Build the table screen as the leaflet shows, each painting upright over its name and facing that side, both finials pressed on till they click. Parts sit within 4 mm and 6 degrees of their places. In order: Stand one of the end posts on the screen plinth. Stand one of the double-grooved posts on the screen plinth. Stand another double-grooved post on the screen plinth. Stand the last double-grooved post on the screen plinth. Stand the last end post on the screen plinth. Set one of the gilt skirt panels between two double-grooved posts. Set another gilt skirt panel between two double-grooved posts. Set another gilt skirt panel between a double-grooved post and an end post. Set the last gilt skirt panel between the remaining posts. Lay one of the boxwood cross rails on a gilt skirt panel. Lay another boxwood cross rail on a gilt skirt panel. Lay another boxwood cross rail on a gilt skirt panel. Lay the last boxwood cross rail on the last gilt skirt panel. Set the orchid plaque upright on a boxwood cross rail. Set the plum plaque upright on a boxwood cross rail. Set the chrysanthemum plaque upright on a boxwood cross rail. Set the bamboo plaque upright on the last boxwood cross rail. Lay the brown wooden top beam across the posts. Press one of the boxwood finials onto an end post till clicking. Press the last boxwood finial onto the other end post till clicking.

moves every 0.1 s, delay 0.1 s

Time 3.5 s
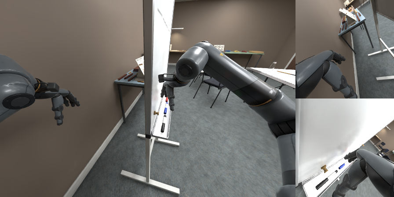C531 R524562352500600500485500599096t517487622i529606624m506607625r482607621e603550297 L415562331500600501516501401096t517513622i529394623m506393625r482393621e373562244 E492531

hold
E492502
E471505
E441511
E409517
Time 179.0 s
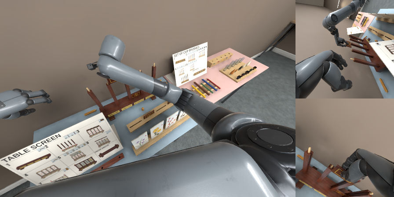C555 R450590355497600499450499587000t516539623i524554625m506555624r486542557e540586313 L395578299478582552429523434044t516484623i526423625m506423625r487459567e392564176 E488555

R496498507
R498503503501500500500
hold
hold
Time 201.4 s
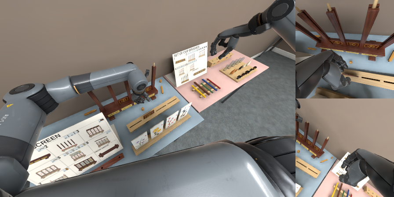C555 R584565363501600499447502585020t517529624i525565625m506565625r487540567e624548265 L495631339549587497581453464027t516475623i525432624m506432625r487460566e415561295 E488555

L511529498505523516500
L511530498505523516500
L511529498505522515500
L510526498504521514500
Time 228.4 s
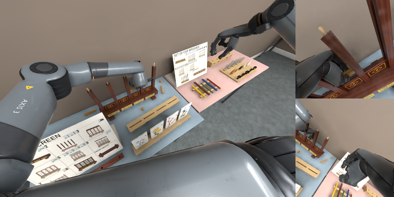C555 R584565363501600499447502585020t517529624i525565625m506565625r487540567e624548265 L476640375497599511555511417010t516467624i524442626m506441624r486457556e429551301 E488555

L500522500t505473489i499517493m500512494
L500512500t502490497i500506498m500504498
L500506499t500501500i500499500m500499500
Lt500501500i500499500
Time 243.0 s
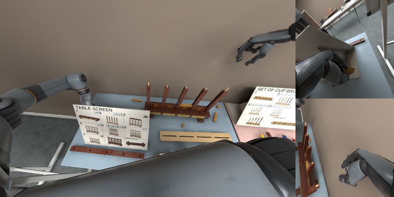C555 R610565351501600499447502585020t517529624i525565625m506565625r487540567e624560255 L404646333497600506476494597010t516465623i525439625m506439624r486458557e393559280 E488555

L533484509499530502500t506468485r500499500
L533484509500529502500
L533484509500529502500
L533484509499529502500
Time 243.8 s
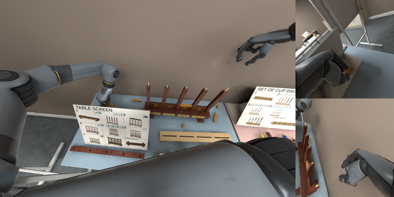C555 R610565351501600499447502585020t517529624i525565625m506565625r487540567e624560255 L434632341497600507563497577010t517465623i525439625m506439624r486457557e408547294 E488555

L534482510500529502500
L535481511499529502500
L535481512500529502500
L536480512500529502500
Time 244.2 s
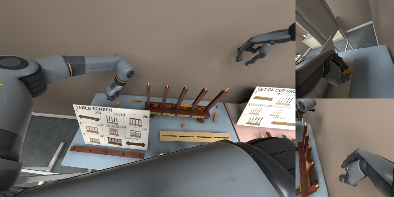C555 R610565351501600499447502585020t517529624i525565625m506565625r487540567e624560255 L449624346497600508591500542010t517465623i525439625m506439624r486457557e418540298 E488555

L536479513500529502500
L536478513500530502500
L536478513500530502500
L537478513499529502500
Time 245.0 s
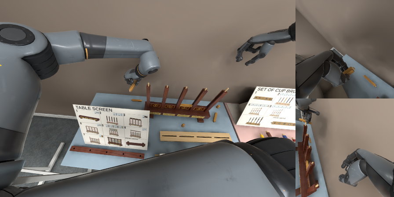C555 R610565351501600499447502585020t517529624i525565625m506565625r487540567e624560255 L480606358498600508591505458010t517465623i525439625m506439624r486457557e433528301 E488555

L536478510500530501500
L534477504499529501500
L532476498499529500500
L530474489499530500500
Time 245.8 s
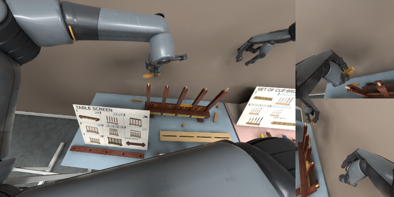C555 R610565351501600499447502585020t517529624i525565625m506565625r487540567e624560256 L510583352501600504517504401010t518465623i525439625m506439624r486457557e432514297 E488555

L519491484498520500500
L513504489498513500500
L507515495499507499500
L503522498500503499500
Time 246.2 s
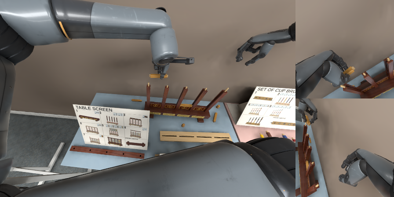C555 R610565351501600499447502585020t517529624i525565625m506565625r487540567e624560255 L516584347501600502495502400010t518465623i525439625m506439624r486457557e431515297 E488555

L500522499
L499517499500500500500
L500511500
L500505500
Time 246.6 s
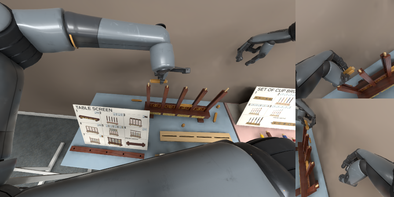C555 R610565351501600499447502585020t517529624i525565625m506565625r487540567e624560255 L517592347501600502494502400010t518465623i525439625m506439624r486457557e432518298 E488555

hold
hold
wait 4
L499500500500501500500
L499500501500504500500
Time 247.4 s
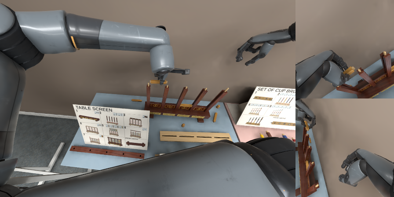C555 R610565351501600499447502585020t517529624i525565625m506565625r487540567e624560255 L517592347502600502493502400010t518465623i525439625m506439624r486457557e431518298 E488555

L499502501500504501500
L500503501500502502500t504469486m500515493
L501505500500501503500
L501505499500500503500
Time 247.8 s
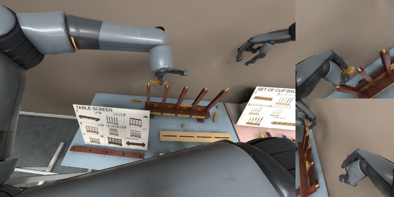C555 R610565351501600499447502585020t517529624i525565625m506565625r487540567e624560255 L517593347499600502489502401010t517465623i525439625m506439624r486457557e432519299 E488555

L501505499501500503500
L500505500501500503500
L500506500500500503500
L500506500500500504500
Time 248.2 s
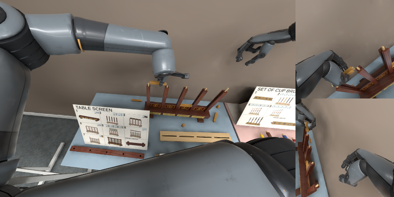C555 R610565351501600499447502585020t517529624i525565625m506565625r487540567e624560255 L517596347494600503489502401010t517465623i525439625m506439624r486457557e435519299 E488555

L500505500500500505500
L501504499501500505500
L501504499
L500504500
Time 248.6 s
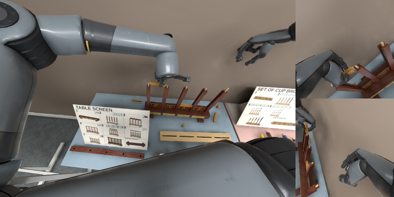C555 R610565351501600499447502585020t517529624i525565625m506565625r487540567e624560255 L517598347488599503489502401010t517465623i525439625m506439624r486457557e438519300 E488555

L499505500
L500505500
L502505500
L503504499
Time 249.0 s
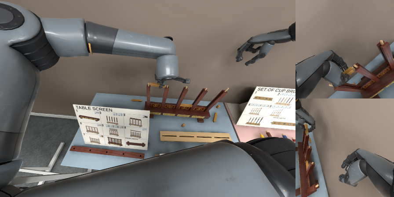C555 R610565351501600499447502585020t517529624i525565625m506565625r487540567e624560255 L517600347488599503489502401010t517465623i525439625m506439624r486457557e439521300 E488555

L502504499
L501505500
L500505500
L499505500499500499500
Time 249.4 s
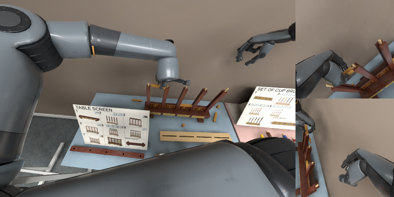C555 R610565351501600499447502585020t517529624i525565625m506565625r487540567e624560255 L518602347488599503489502401010t517465623i525439625m506439624r486457557e440522300 E488555

L498505500499500497500
L498504500500500496500
L498502499500500497500
hold
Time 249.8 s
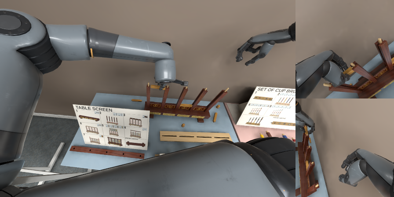C555 R610565351501600499447502585020t517529624i525565625m506565625r487540567e624560255 L517604347492600503489502401010t517465623i525439625m506439624r486457557e438523300 E488555

hold
hold
L500503500500500497500
L499508500499499495500
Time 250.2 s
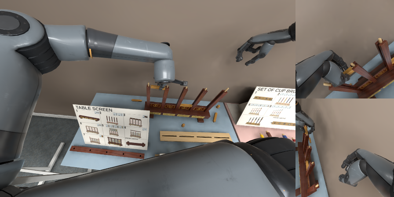C555 R610565351501600499447502585020t517529624i525565625m506565625r487540567e624560255 L517605347494600503489502401010t517465623i525439625m506439624r486457557e436523301 E488555

L497518500499499494500
L497528501499500494500
L499537501500500496500
L500543500
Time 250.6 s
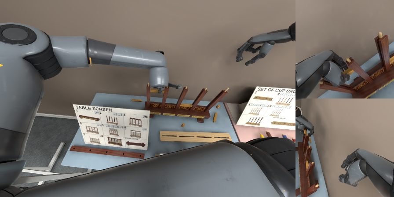C555 R610565351501600499447502585020t517529624i525565625m506565625r487540567e625560255 L517616347502600501490502401010t517465623i525439625m506439624r486457557e435530302 E488555

L501544499
L500544500500500500500
L499542500
L499538500
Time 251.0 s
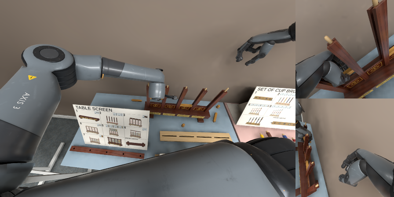C555 R610565351501600499447502585020t517529624i525565625m506565625r487540567e624560255 L517636347502600501490501401010t517465623i525439625m506439624r486457557e439542303 E488555

L500529499
L500520499t502476490i499515494m500511495
L500512500t501492498i500505499m500504499
L500505500t500501500i500499500m500499500
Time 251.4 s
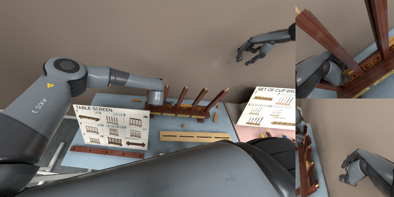C555 R610565351501600499447502585020t517529624i525565625m506565625r487540567e624560255 L517646347502600501490501401011t517466623i525439625m506439624r486457557e442548303 E488555

Lt500501500m500499500
Lt500501500i500498500m500498500
L500500500t500501500i500498500m500498500
Lt500506500i501494500m500494500r500501501
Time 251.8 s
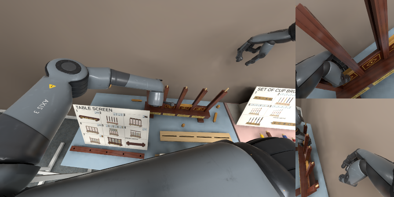C555 R610565351501600499447502585020t517529624i525565625m506565625r487540567e624560255 L517646348502600501490502401015t517468624i525437625m506437625r486457557e442548303 E488555

Lt500509500i501493500m500492500r500501505
Lt500507500m500495500
Lr500501505
Lr500501505
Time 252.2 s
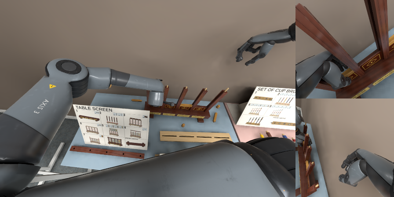C555 R610565351501600499447502585020t517529624i525565625m506565625r487540567e624560255 L517646348502600501490502401030t517476624i526430625m506430625r487458562e442548303 E488555

R495501500499501500500t500494500i501506500m500506500 L499495500r500501504
R488504502499502501500t500491500i501509500m500509500 L499488500r500501503
R478508504498503503500 L500477500r500501502
R467513505496505504500 L500465500
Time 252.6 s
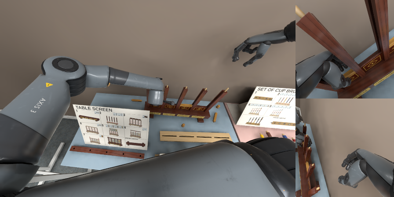C555 R606566352500600498449502586032t517523624i526571625m506571625r487540567e624560256 L516643348502600502490502401030t517476624i526430625m506430625r487459566e441547303 E488555

R458516506495507504500 L500455500
R452518507495508505500 L500449500
R450519508494508506500e501488507 L499447500
R450520507493508506500 L499447500
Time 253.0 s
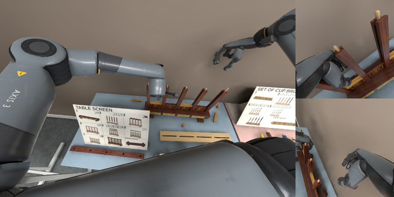C555 R587574354493599490458506590038t517520624i526574625m506574625r487540567e624559258 L517622348502600502490502401030t517476624i526430625m506430625r487460567e437535303 E488555

R451522507492509505500 L500447500
R452524507491510506500 L499448499
R456525507491510506500 L493455498
R461523505491509505500 L486465496
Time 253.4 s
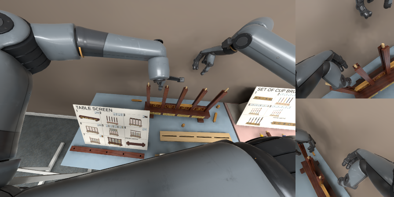C555 R565584357483596478470516594038t517520624i526574625m506574625r487540567e624549265 L516599347502600502490502401030t517476624i526430625m506430625r487460567e432522300 E488555

R464522505490509504500e493485524 L480471495
R462524506489510505500e491516531 L469475493
R457526507489511505500e487540535 L459479490500499499500
R453529507488511505500e482542536 L452483489499497498500
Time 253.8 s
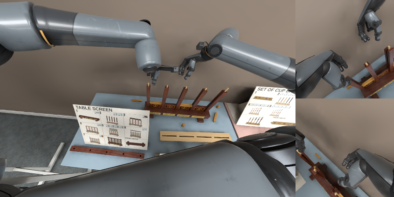C555 R546597359471589464484532593038t517520624i526574625m506574625r487540567e619551281 L502586343503600502490503400030t517476624i526430625m506430625r487460567e416514291 E488555

R452529506489510505500 L449487488498495497500
R453528505491509502500 L447490488497494496500
R453527505495508500500 L447491488497493495500
R453526505499505497500 L447491488497492495500
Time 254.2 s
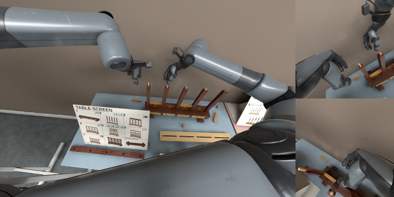C555 R525609361462582457496545589038t517520624i526574625m506574625r487540567e608566294 L480580338509600500499500400030t517476624i526430625m506430625r487460567e396513276 E488555

R453526505502504493500 L448492488497492495500
R452526506505503491500 L448492488497493495500e469503451
R452527506507502490500 L447492488498493495500
R452527505507502490500 L447491488498492496500
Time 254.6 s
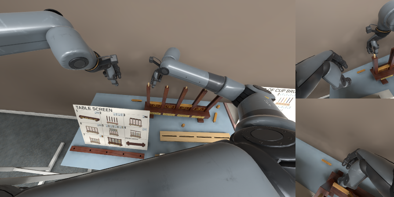C555 R506620364470587462504542591038t517520624i526574625m506574625r487540567e596573304 L460577333516599499509497400030t517476624i526430625m506430625r487460567e384514260 E488555

R452526505507502490500 L448492488497491496500
R453526506507502489500 L448491489498490496500
R454527506507501489500 L448491488498488497500
R458530506509501490500 L449491488498488498500
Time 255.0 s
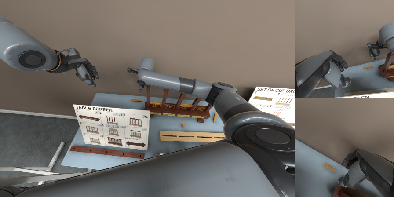C555 R483633367486595472513530595038t517520624i526574625m506574625r487540567e568581315 L434572327523597499526493404030t517476624i526430625m506430625r487460567e376518231 E488555

R465534505511500491500 L449491488498488498500
R477539505513498493500e469509499 L449491488498487498500
R488543505515496494500e480511495 L449491487498487498500
R497542504513496496500e488514492 L450491488499487498500
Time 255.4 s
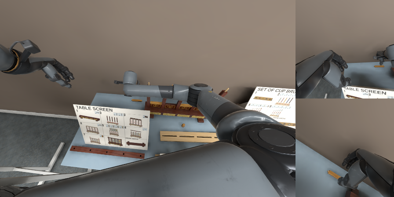C555 R472650370498599490513510599038t517520624i526574625m506574625r487540567e553584315 L411568321527596502544489411030t517476624i526430625m506430625r487460567e377521215 E488555

R501538502510497498500e494514491 L450491488499487499500
R503528501506498499500e496510493 L449493488498485501500
R503517500 L449494489497483504500
R502508500 L450495489495481509500e501501496
